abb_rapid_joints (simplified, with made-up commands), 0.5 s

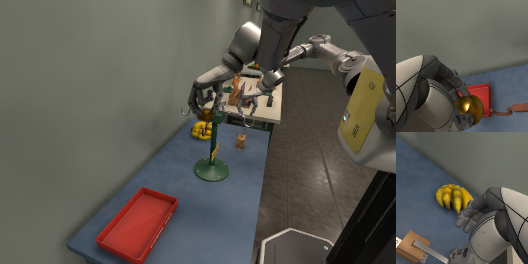R joints 59 94 -70 128 -125 52 -114, 491 -344 190, 0 0 -100, 100 -1 0, 36, tips 14 25 134, 26 77 135, 7 77 135, -10 43 71. L joints 121 60 -108 134 76 -79 125, 568 149 375, 0 0 -100, -88 -47 0, 25, tips 15 -30 134, 26 -70 135, 7 -72 135, -11 -47 60. Torso joints 710. Base. Camera 387 704 616, 30 -82 -48, -93 -36 3
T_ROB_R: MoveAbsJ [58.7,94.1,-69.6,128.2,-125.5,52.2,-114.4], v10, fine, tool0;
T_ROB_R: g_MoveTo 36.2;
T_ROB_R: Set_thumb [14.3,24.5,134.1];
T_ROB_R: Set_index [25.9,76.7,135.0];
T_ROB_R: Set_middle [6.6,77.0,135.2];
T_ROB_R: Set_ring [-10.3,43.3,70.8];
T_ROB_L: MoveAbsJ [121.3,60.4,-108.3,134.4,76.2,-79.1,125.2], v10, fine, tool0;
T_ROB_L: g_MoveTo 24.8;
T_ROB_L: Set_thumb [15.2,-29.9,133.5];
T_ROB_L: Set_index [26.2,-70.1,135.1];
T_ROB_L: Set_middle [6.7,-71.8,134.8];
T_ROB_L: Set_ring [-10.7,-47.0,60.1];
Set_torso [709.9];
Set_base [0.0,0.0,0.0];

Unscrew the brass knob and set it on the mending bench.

T_ROB_R: MoveAbsJ [58.7,94.0,-69.7,128.1,-125.4,52.2,-114.5], v10, fine, tool0;
T_ROB_R: g_MoveTo 36.0;
T_ROB_R: Set_thumb [14.1,24.7,134.2];
T_ROB_R: Set_index [25.9,76.9,135.1];
T_ROB_R: Set_middle [6.6,77.2,135.3];
T_ROB_R: Set_ring [-10.3,43.3,70.9];
T_ROB_L: MoveAbsJ [108.2,72.1,-115.7,139.8,50.7,-67.9,113.5], v300, fine, tool0;
T_ROB_L: g_MoveTo 9.9;
T_ROB_L: Set_thumb [14.2,-48.9,127.5];
T_ROB_L: Set_index [24.2,-60.5,132.6];
T_ROB_L: Set_middle [5.9,-63.4,131.7];
T_ROB_L: Set_ring [-10.7,-46.3,60.4];
Set_base [-0.1,-0.2,0.0];
